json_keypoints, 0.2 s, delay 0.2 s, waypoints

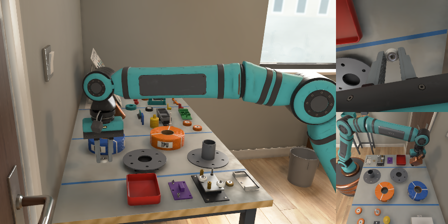R 913 -169 79, 0 0 -100, 99 16 0, 23. Base. Camera 818 615 494, -11 -94 -32, -99 10 4
{"arm": {"points": [913.2, -169.7, 199.4, 892.1, -172.9, 79.4, 934.2, -165.9, 79.3]}, "base": [0.0, 0.0, 0.000]}

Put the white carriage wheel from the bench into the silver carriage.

{"arm": {"points": [783.0, -166.8, 219.4, 768.5, -178.3, 99.3, 797.0, -154.4, 99.4]}}
